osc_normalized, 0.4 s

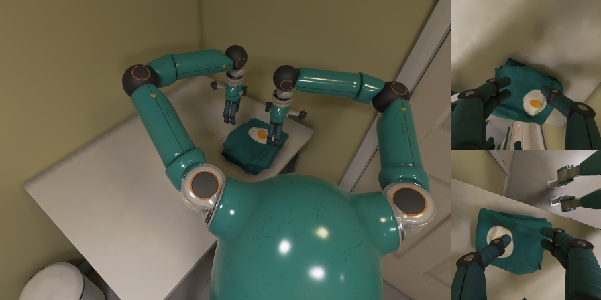R 423 42 940, 0 -1 -100, -98 21 0, 47, tips 0 -33 145, 12 32 147, -12 32 147. L 501 195 950, 1 0 -100, 98 -21 1, 48, tips 0 33 146, 12 -32 147, -12 -32 147. Base. Camera -286 139 1646, 66 7 -75, 11 -99 1

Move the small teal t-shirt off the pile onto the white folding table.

[-0.051, 0.061, -0.057, -0.001, 0.000, 0.402, 0.36, 0.000, 0.020, -0.003, 0.000, -0.015, -0.003, 0.000, -0.013, -0.003, -0.091, 0.071, 0.002, -0.001, 0.010, 0.401, 0.36, 0.000, -0.020, 0.001, 0.000, 0.007, -0.003, 0.000, 0.008, -0.003, 0.000, 0.000, 0.000]
